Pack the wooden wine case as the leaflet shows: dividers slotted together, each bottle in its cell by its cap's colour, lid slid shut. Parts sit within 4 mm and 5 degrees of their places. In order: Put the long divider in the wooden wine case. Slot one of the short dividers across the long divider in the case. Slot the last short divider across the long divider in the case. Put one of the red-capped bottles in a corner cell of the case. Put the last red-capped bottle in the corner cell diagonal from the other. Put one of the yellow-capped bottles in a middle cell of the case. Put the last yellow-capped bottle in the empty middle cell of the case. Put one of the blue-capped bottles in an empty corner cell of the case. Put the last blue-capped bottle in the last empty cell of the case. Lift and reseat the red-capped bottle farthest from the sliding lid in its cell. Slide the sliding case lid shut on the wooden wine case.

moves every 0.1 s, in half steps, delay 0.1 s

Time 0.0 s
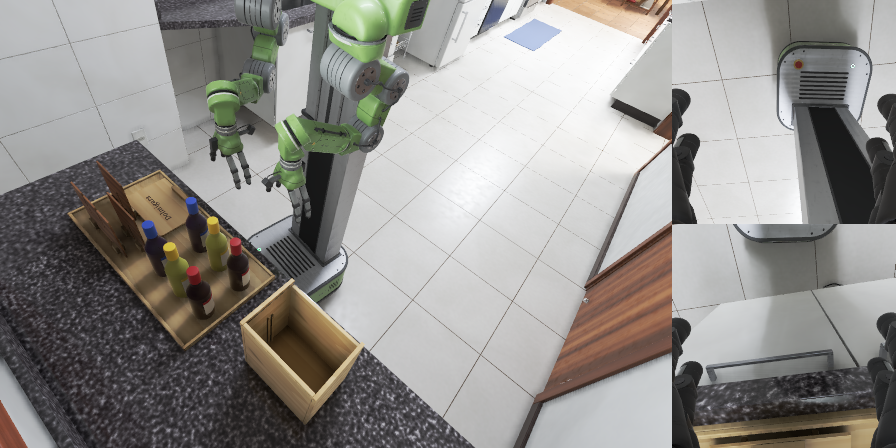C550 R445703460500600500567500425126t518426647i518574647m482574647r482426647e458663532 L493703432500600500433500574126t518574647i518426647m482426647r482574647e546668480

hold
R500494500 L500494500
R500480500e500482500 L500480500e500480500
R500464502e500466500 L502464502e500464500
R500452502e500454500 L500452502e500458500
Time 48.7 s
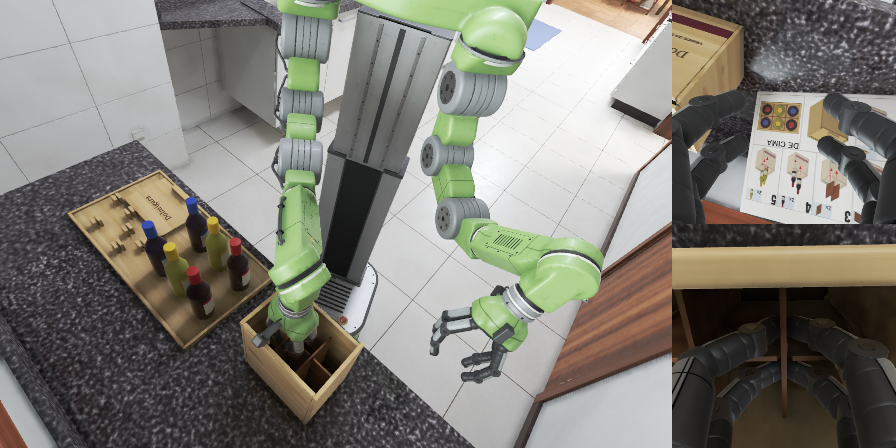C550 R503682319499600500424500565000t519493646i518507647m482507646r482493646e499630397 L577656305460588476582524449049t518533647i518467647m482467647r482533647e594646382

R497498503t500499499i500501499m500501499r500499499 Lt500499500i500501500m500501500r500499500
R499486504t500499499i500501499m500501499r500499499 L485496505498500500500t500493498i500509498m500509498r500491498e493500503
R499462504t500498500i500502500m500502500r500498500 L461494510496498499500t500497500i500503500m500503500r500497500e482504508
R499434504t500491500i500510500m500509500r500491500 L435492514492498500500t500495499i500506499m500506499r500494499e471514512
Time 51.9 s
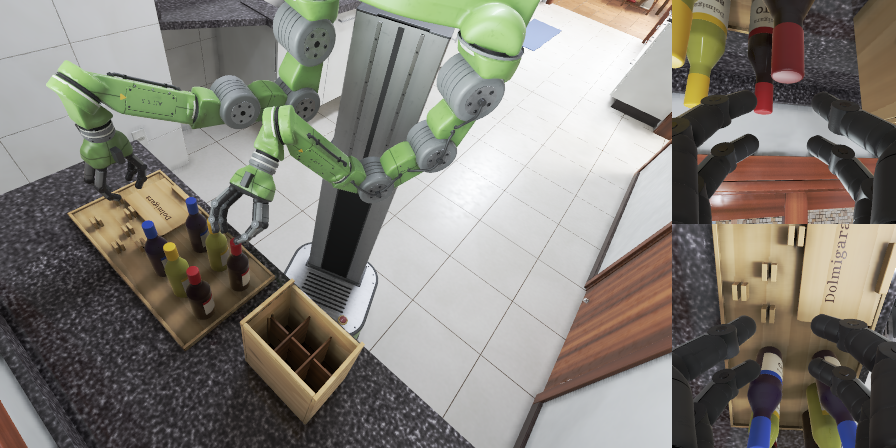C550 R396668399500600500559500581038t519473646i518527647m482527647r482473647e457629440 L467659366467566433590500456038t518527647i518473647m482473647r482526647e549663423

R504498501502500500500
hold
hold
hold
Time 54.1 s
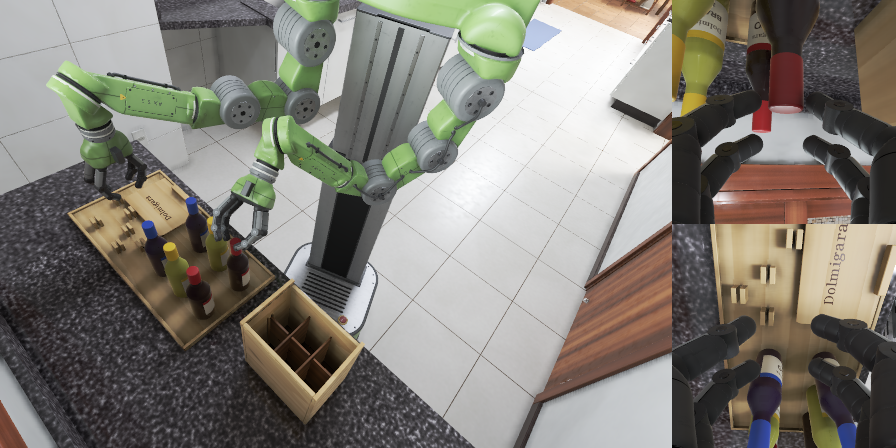C550 R396668399500600500559499581038t519473646i518527647m482527647r482473647e458629440 L467665365467566433590500456028t518521647i518477647m482477647r482522647e551665423

Lt500499500i500505500m500505500r500494500
Li500505500m500505500r500494500
Li500501500m500505500r500494500
Lm500505500r500494500
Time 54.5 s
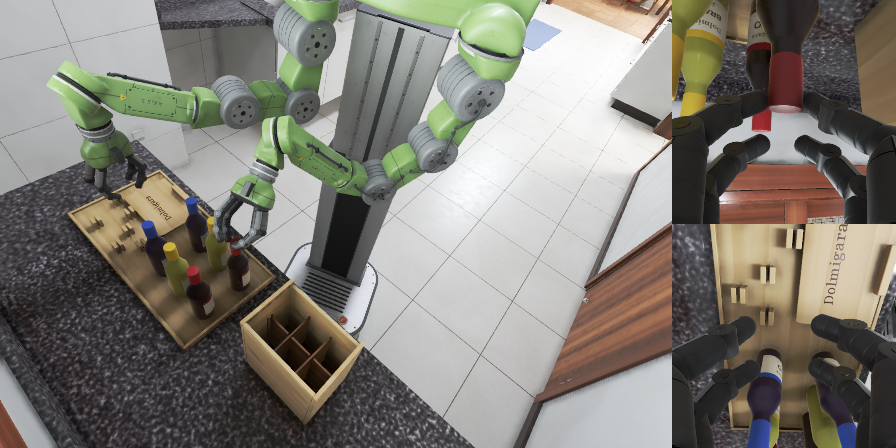C550 R397668399500600500559499581038t519473646i518527647m482527647r482473647e458629440 L467665365467566433590500456022t518520647i518482647m482483647r482515647e551665423

Lm500506500r500494500
Lm500506500r500494500
Lm500506500r500494500
Lm500506500
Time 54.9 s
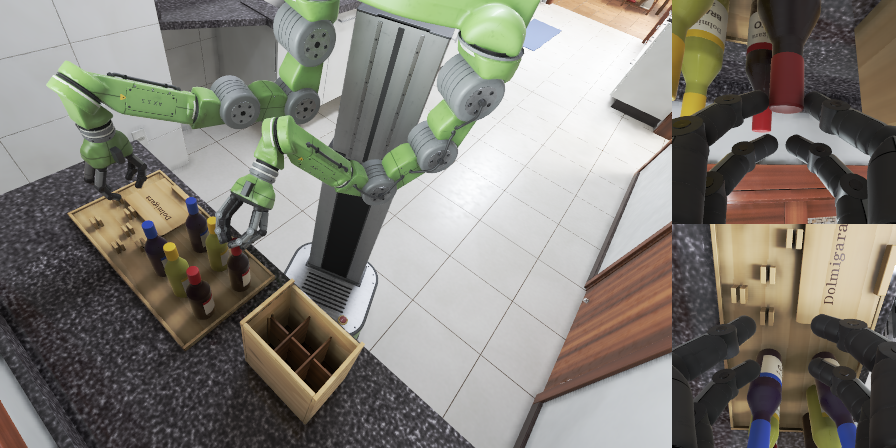C550 R396668399500600500559499581038t519473646i518527647m482527647r482473647e457629440 L467665365467566433590500456023t518520647i518481647m482490647r482508647e551665423

Lt500497499i500503499m500502499r500498499
Lt500488496i500516494m500514493r500486492
Lt500480491i500528486m500525484r500474483
Lt500474487i500535480m500532478r500467477
Lt500475488i500534481
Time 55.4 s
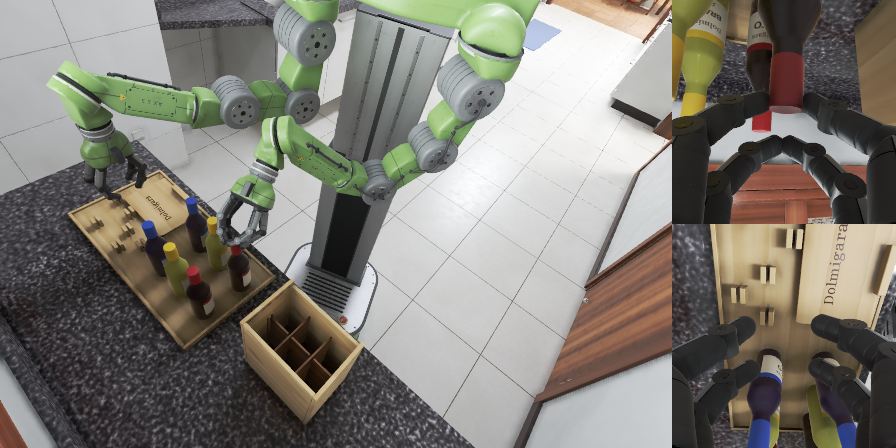C550 R396668399500600500559499581038t519473646i518527647m482527647r482473647e457629440 L467666365467566433590500456018t518518646i518484646m482494645r482504645e551665423

L504496501m500531480r500469479
L504478499
L505458495
L510434484498496502500
L517418471498492500500
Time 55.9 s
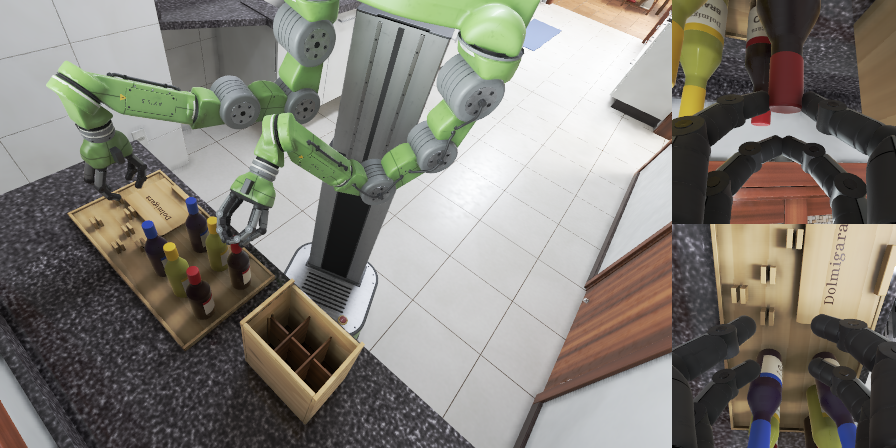C550 R396668399500600500559499581038t519473646i518527647m482527647r482473647e458629440 L467660364467566432590500456018t519517646i518484646m482494645r482504645e549662422

L521404462500490500500
L522400456500490500500
L523400452500490500500
L525402452500490502500
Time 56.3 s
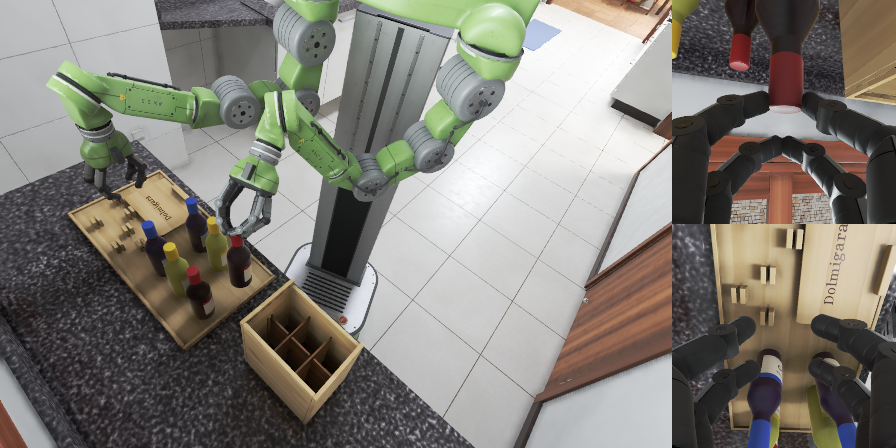C550 R396668399500600500559499581038t519473646i518527647m482527647r482473647e458629440 L471641355472566430593500462018t519517646i518484646m482494645r482504645e540652416

L529404451500488502500
L532406448498488500500
L536410442498488500500
L538418439500486500500
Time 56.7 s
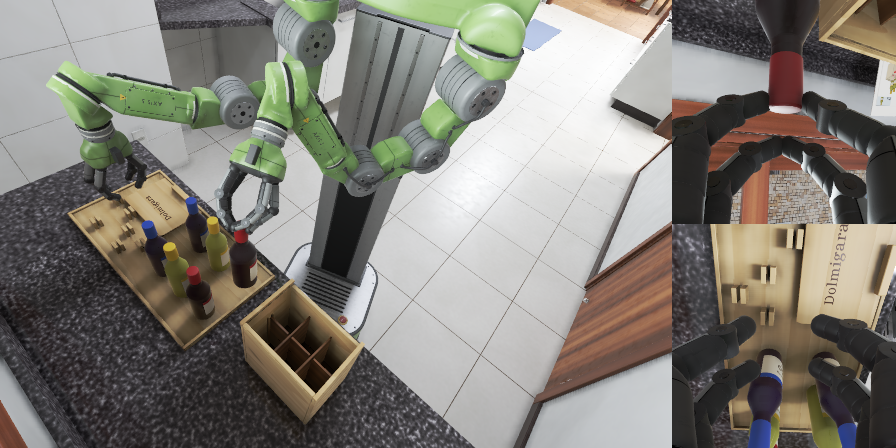C550 R396668399500600500559499581038t519473646i518527647m482527647r482473647e458629440 L476624345477565428595500469018t519517646i518484646m482494645r482504645e535643409

L546424433500484500500
L551432429498484500500
L557440429498484502500
L561448428498482502500
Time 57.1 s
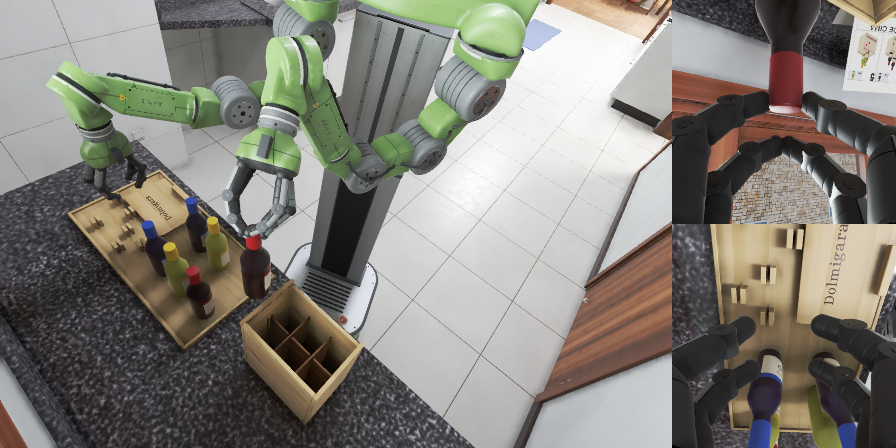C550 R396668399500600500559499581038t519473646i518527647m482527647r482473647e458629440 L486607328486565426598500481018t519517646i518484646m482494645r482504645e533628397

L568466425498482500500
L574488427498482500500
L576512429500482500500
L572526434500482500500
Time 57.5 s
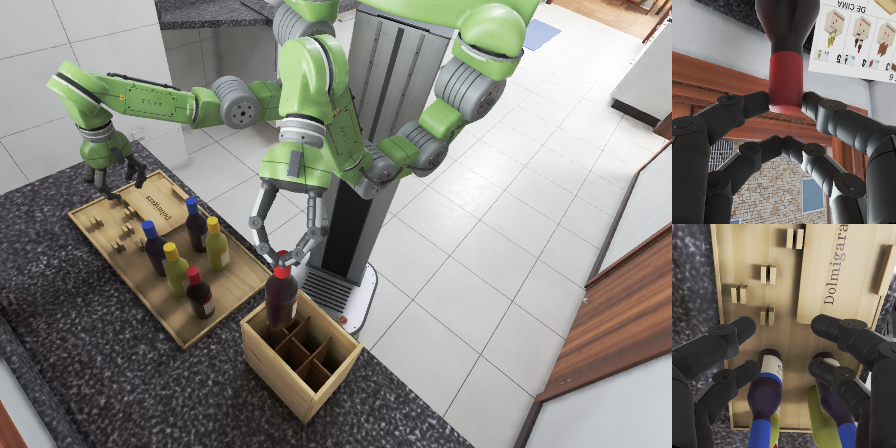C550 R396668399500600500559499581038t519473646i518527647m482527647r482473647e458629440 L501602311496565424600500495018t519517646i518484646m482494645r482504645e537625387

L563532447498484500500
L552530459498488502500
L537522473498492502500
L526512485500494500500
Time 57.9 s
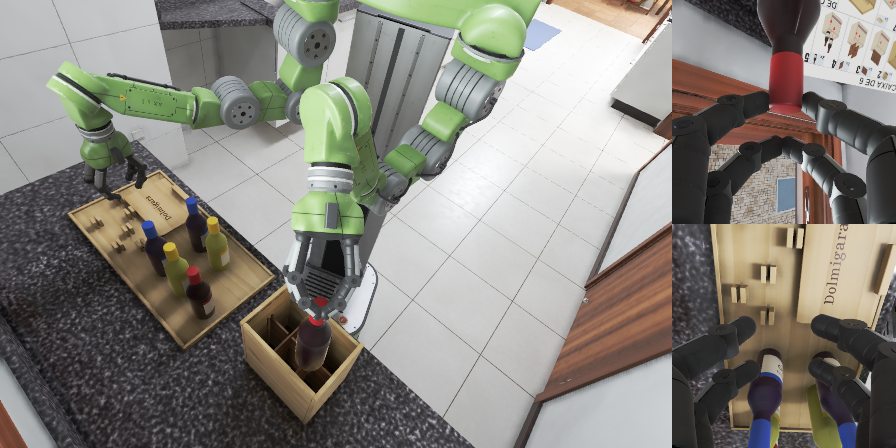C550 R397668399500600500559499581038t519473646i518527647m482527647r482473647e458629440 L512609300503565424600500504018t519517646i518484646m482494645r482504645e542629383

L513504495
hold
hold
hold
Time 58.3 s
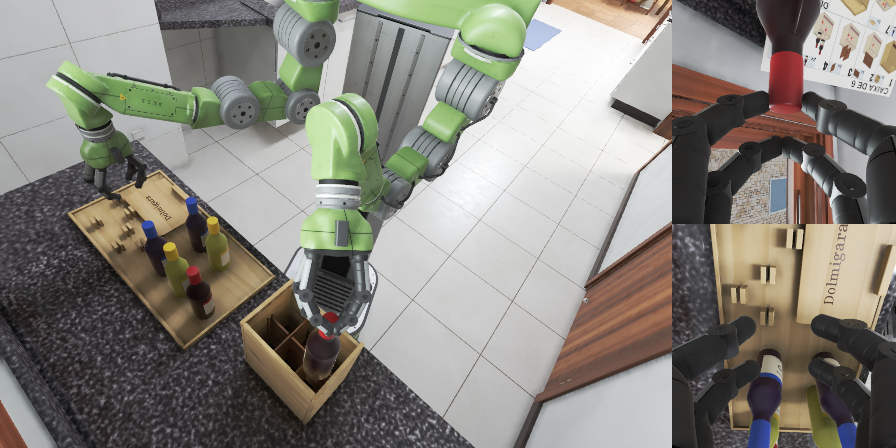C550 R396668399500600500559499581038t519473646i518527647m482527647r482473647e458629440 L515611298505565424600500507018t519517646i518484646m482494645r482504645e543631382

hold
hold
L505496505
hold
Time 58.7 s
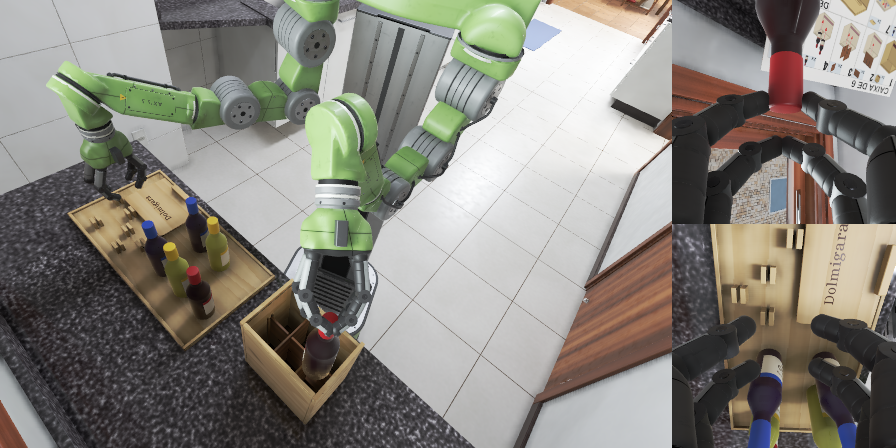C550 R396668399500600500559499581038t519473646i518527647m482527647r482473647e458629440 L515611298505565424600500507018t519517646i518484646m482494645r482504645e543631382

hold
hold
L505516503500504502500
L508538502500506502500
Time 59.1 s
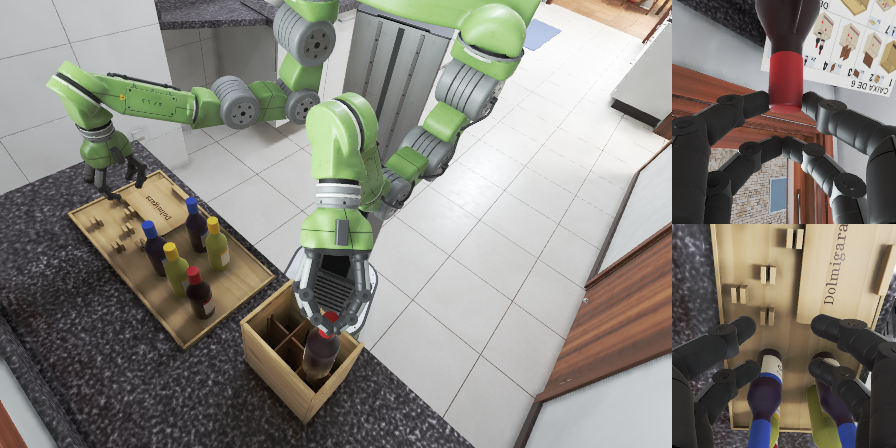C550 R396668399500600500559499581038t519473646i518527647m482527647r482473647e458629440 L515611298505564424600500506018t519517646i518484646m482494645r482504645e544632382

L508554500500504502500
L507556497
L504558499
L504556501
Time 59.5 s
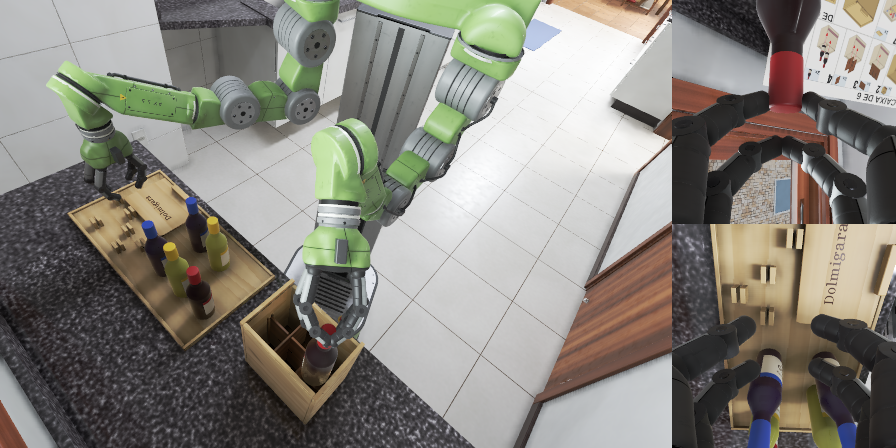C550 R397668399500600500559499581038t519473646i518527647m482527647r482473647e458629440 L516622297502564423600501504018t519517646i518484646m482494645r482504645e547639384

L503556503
L503560503
L503576503
L503590503
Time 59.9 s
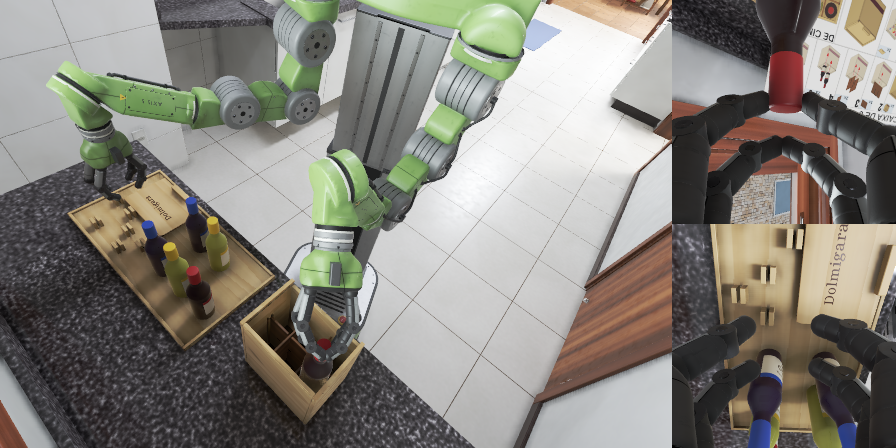C550 R396668399500600500559499581038t519473646i518527647m482527647r482473647e458629440 L515635297502564424600501504018t519517646i518484646m482494645r482504645e550648388

L503598505
L503596505
L503578505
L503560505
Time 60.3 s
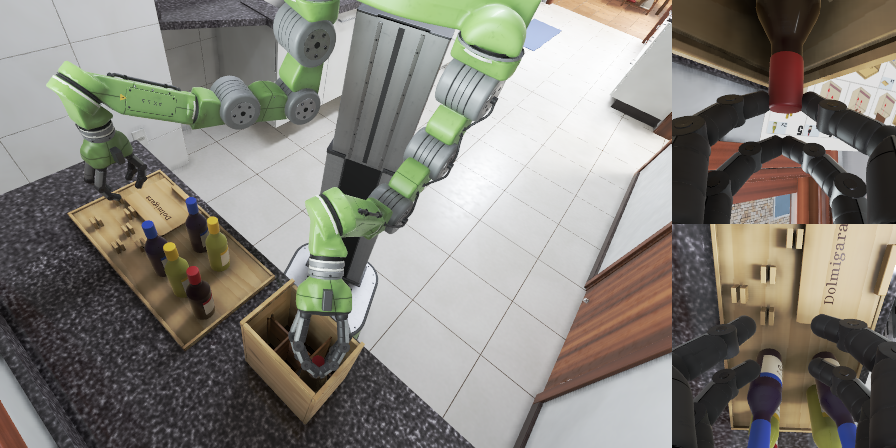C550 R396668399500600500559499581038t519473646i518527647m482527647r482473647e458629440 L515658297502564424600501504018t519517646i518484646m482494645r482504645e557659396

L503538505
L503522503500502500500
hold
L503500503
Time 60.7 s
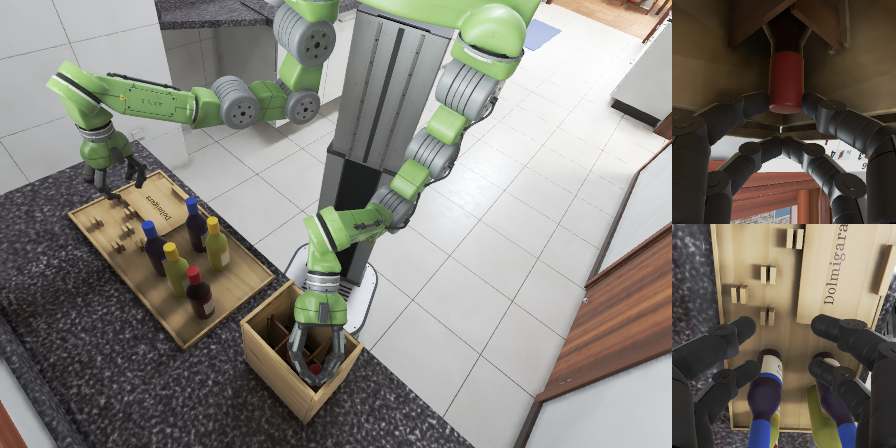C550 R396668399500600500559499581038t519473646i518527647m482527647r482473647e458629440 L515666297502564423600501504018t519517646i518484646m482494645r482504645e559662398

L503498503
hold
Lt500496498i501514494
Lt500511500i500494499
Lt500513499
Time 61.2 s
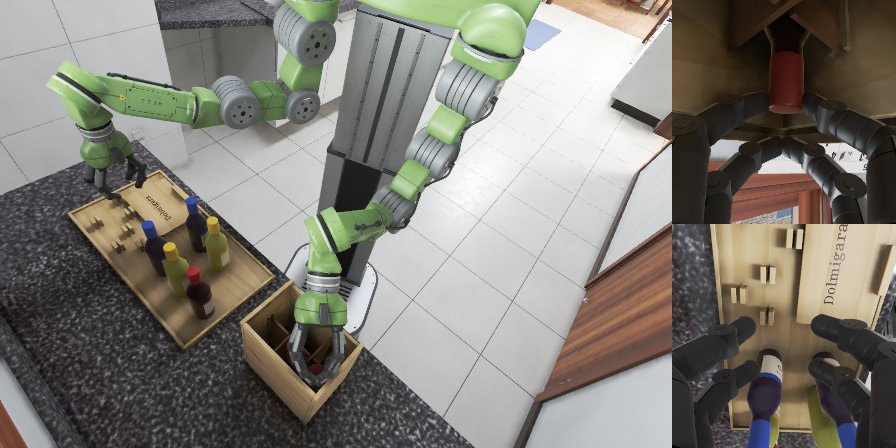C550 R396668399500600500559499581038t519473646i518527647m482527647r482473647e458629440 L515666297502564423600501503019t519520646i518484646m482494645r482504645e559662398

Lt500513499i500494499
L504500501t500501500i500491500
Lt500494501i500493501
Lt500488501i500496502
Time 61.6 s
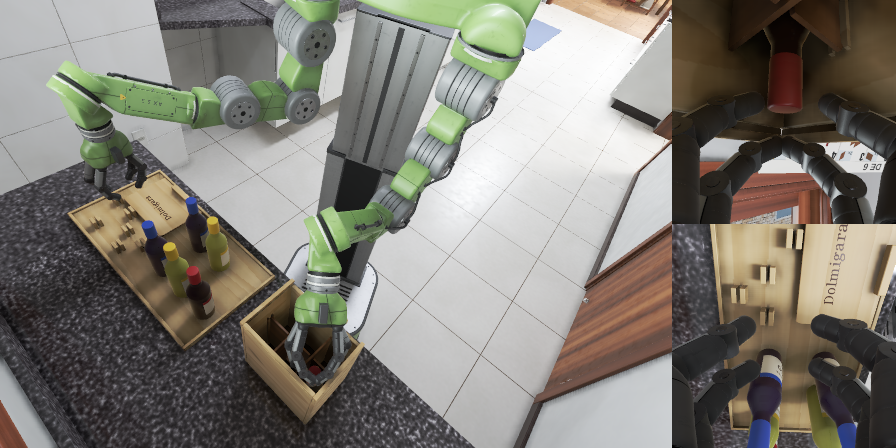C550 R396668399500600500559499581038t519473646i518527647m482527647r482473647e458629440 L515666297502564423600501503038t519531645i518477645m482494645r482504645e559662398

hold
Li500501501
hold
hold
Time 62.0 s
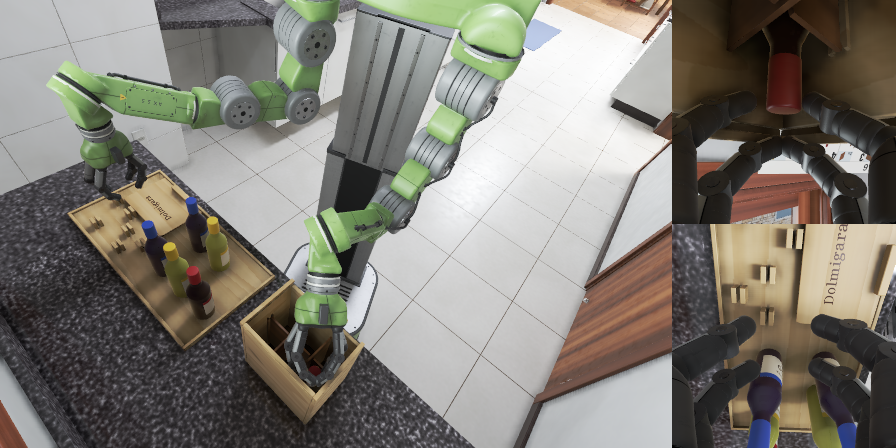C550 R396668399500600500559499581038t519473646i518527647m482527647r482473647e458629440 L516666297502564423600501503030t519519646i518474647m482494645r482504645e559662398

hold
hold
L502500502
hold
L502500500
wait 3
L503484503
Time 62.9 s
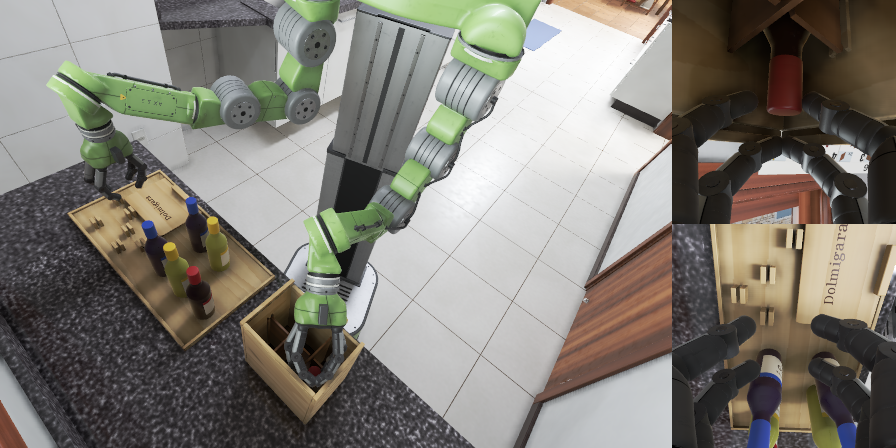C550 R396668399500600500559499581038t519473646i518527647m482527647r482473647e457629440 L515666297502564423600501503030t519519646i518474647m482494645r482504645e559662398

L505470505
L505458507
L504454509
L505460507
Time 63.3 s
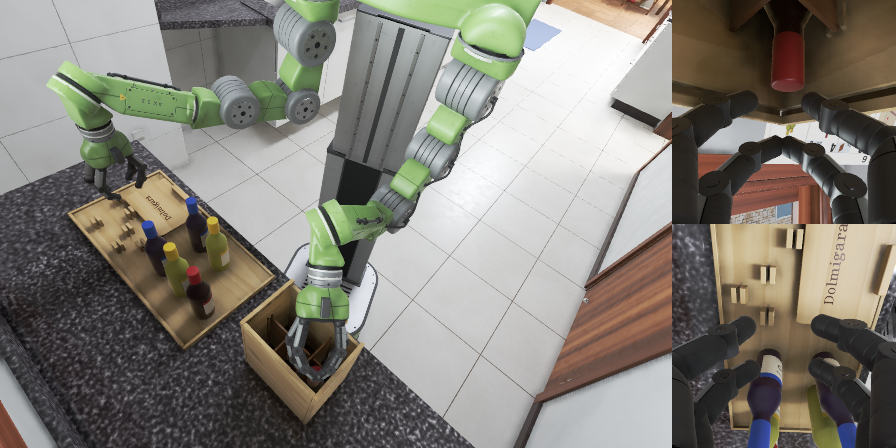C550 R396668399500600500559499581038t519473646i518527647m482527647r482473647e457629440 L516660298502564423600501503029t519519646i518474647m482494645r482504645e558660397

L505474505
L503486503
hold
hold
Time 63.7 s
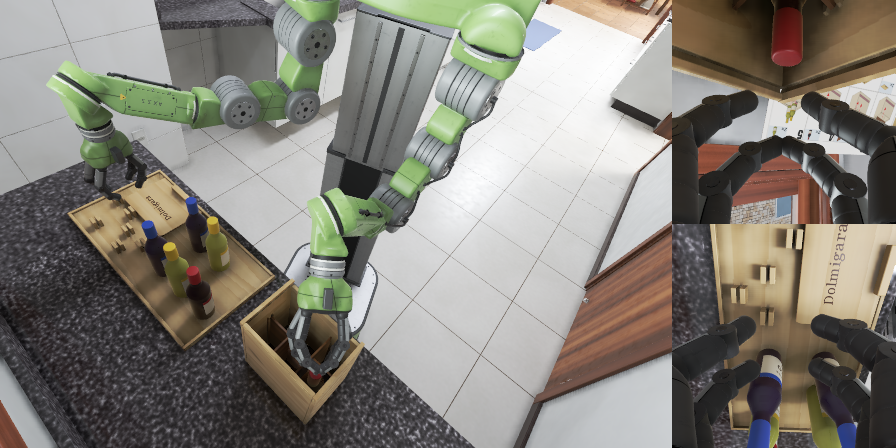C550 R396668399500600500559499581038t519473646i518527647m482527647r482473647e458629440 L516655299502564423600501503029t519519646i518474647m482494645r482504645e556658395

hold
L483494511503504505500t500503500i500504500m500491500r500508499
L458490521508508508500t500509500i500498500m500477501r500525501
L433486532512514511500t500514500i500492500m500471501r500531502
L417484539515518514500t500512500i500490500m500476501r500526502
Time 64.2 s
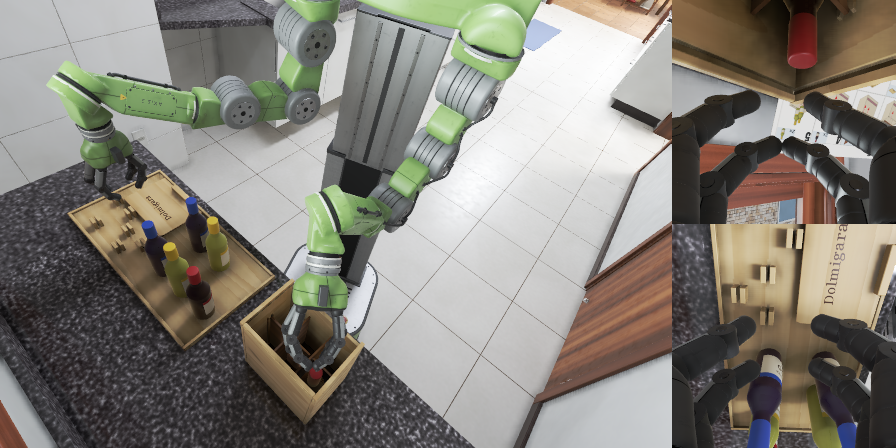C550 R397668399500600500559499581038t519473646i518527647m482527647r482473647e458629440 L509654301496567426600505499035t519525646i518474647m482481646r482517646e553656395

L410486545519520517500m500488500r500513500
L411490550519520517500
L412494554519520517500
L415498559519520517500i500499500
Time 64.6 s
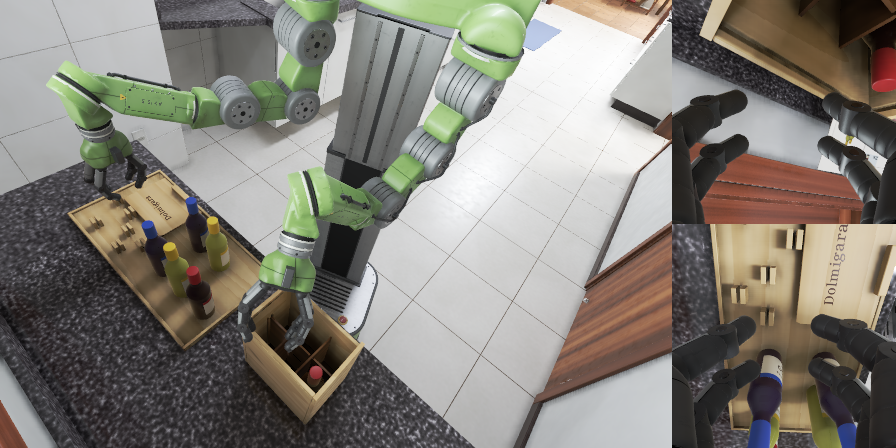C550 R396668399500600500559499581038t519473646i518527647m482527647r482473647e458629440 L489652311479575437598516487053t519535646i518466647m482465646r482535646e547651394

L416500561519520517500m500501500r500499500
L418502563519520517500
L421506568519520515500
L425508569519520515500
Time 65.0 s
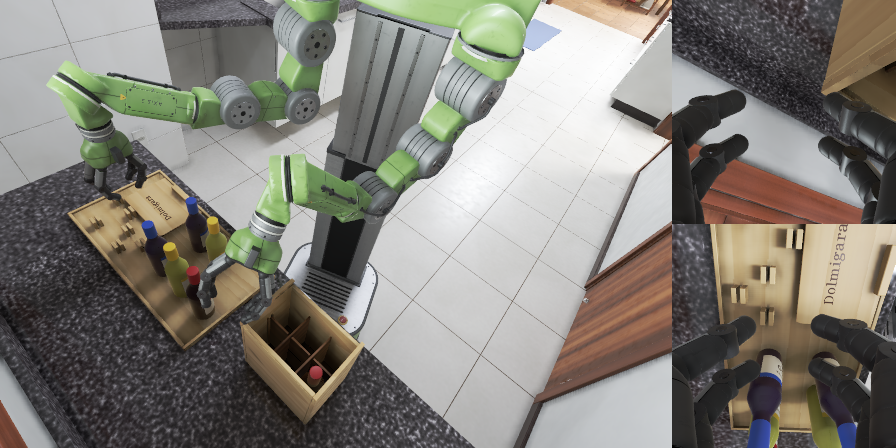C550 R396668399500600500559499581038t519473646i518527647m482527647r482473647e458629440 L470653325462579452592530476054t519535646i518465647m482465646r482535646e541649395

L431512568519520515500
L438514564517518514500
L456516550512512509500
L473514531507508506500
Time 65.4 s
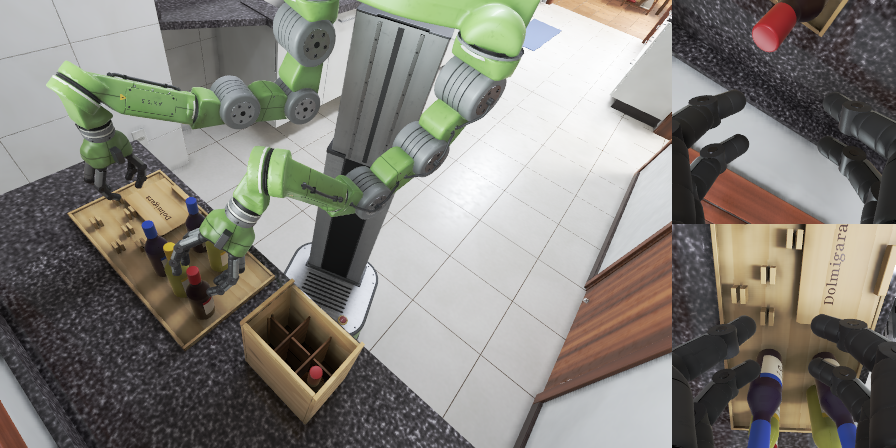C550 R396668399500600500559499581038t519473646i518527647m482527647r482473647e458629440 L454656339450580468586542469054t519535646i518465647m482465646r482535646e538648397

L488508516
L499502504502502502500
L504498501
hold
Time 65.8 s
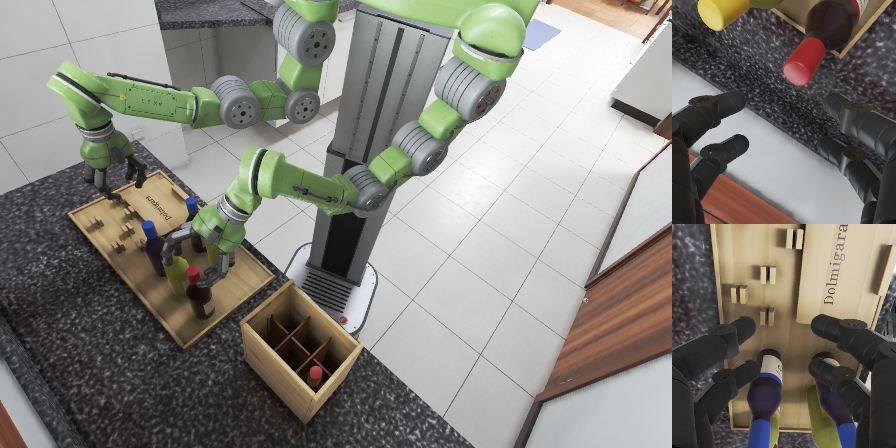C550 R396668399500600500559499581038t519473646i518527647m482527647r482473647e458629440 L451658342447580471584544468054t519535646i518465647m482465646r482535646e538649397

L504500501
L504514501
L504532501
L504542501
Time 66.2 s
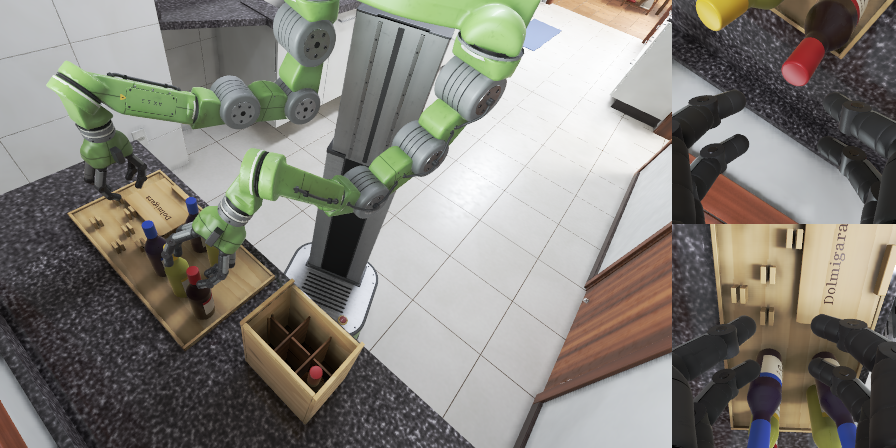C550 R396668399500600500559499581038t519473646i518527647m482527647r482473647e458629440 L451660342447580472584544468054t519535646i518465647m482465646r482535646e539650398

L504542501
L504538501
L504528501
L503516503
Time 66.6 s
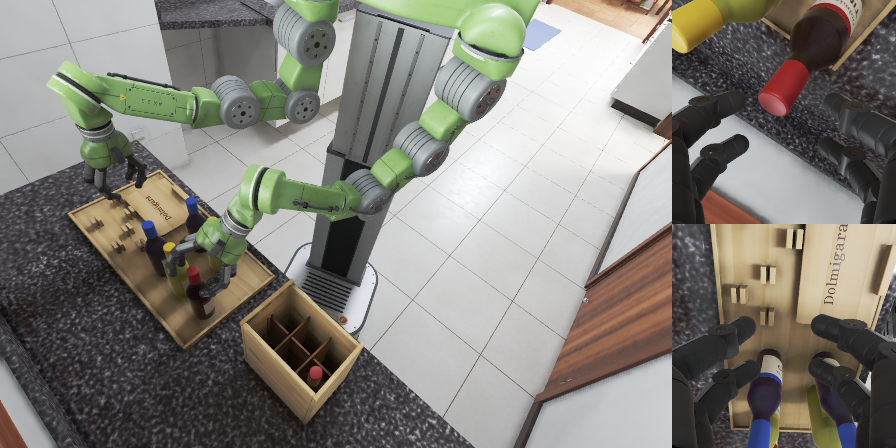C550 R396668399500600500559499581038t519473646i518527647m482527647r482473647e458629440 L451669342447580472584544468054t519535646i518465647m482465646r482535646e542653399

hold
hold
hold
L502498500t500495500i500505500m500505500r500495500
L502496498
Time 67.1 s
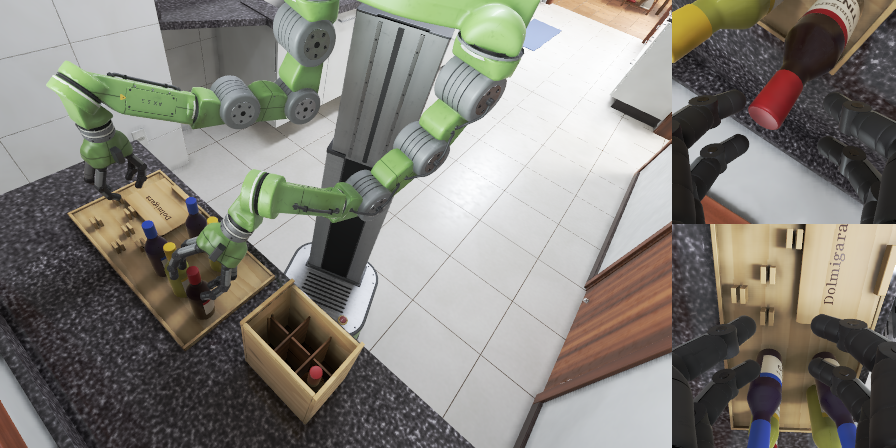C550 R396668399500600500559499581038t519473646i518527647m482527647r482473647e458629440 L451670342447580472584544468054t519535646i518465647m482465646r482535646e542654400

Lt500495500i500505500m500505500r500495500
Lt500495500i500505500m500505500r500495500
Lt500495500i500505500m500505500r500495500
Lt500495500i500501500m500505500r500495500
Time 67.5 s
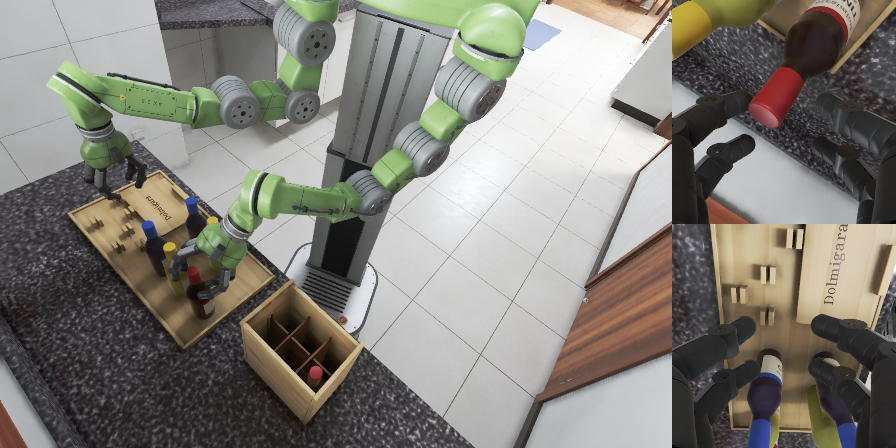C550 R396668399500600500559499581038t519473646i518527647m482527647r482473647e458629440 L451670341447580472584544468041t519528646i518471647m482472646r482528646e542654399

Lt500495500m500505500r500495500
Lt500495500i500499500m500504500r500495500
Lt500495500m500504500r500495500
Lt500495500m500504500r500495500
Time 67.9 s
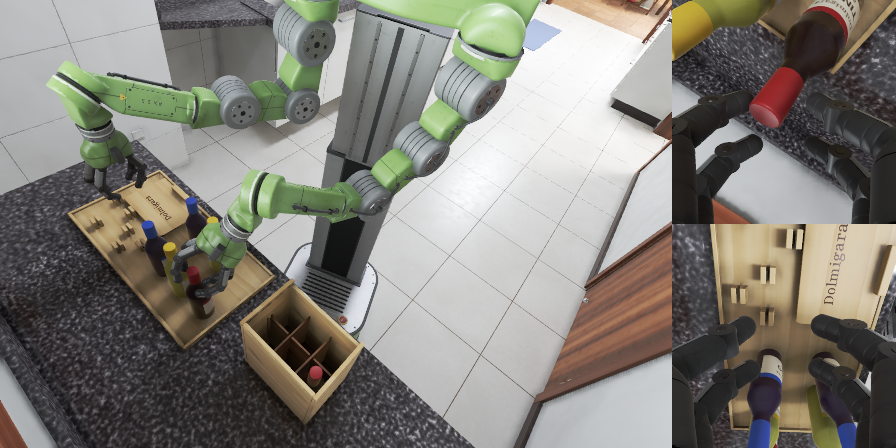C550 R396668399500600500559499581038t519473646i518527647m482527647r482473647e458629440 L451670341447580472584544468035t519522646i518471647m482477646r482523646e542654399

Lt500495500m500504500r500495500
Lt500495500m500504500r500495500
Lt500495500m500504500r500495500
Lt500495500m500504500r500495500
